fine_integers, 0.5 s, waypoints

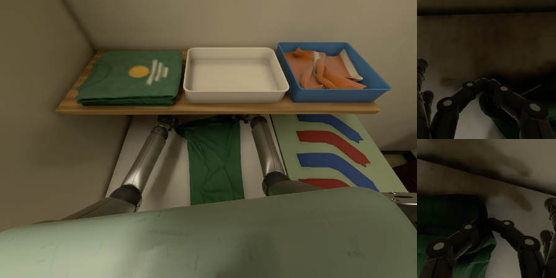R 704 -258 795, 57 4 -82, 21 -97 10, 0, tips 0 -9 146, 23 77 145, 0 7 148, -23 78 145. L 696 144 792, 57 0 -82, -15 -98 -11, 0, tips 0 7 144, 23 -78 145, 0 -4 148, -23 -78 146. Base. Head -6 59. Camera 123 -8 1511, 51 -6 -86, -11 -99 0
70359,-25757,79462,29457,3647,9337,0,0,-932,14598,2303,7720,14500,0,730,14765,-2303,7818,14466,69625,14417,79215,-29279,2731,-9213,0,0,734,14392,2303,-7780,14530,0,-381,14828,-2303,-7754,14554,0,0,0,-1098,10255

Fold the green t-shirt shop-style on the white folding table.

69878,-27256,78614,29666,3635,8268,0,0,2517,12228,2303,7770,14488,0,-4111,10719,-2303,7871,14442,69459,15356,78441,-29540,3210,-8441,48,0,-629,13744,2303,-7738,14469,0,2348,13184,-2303,-7673,14552,13,-4,0,-1098,10255
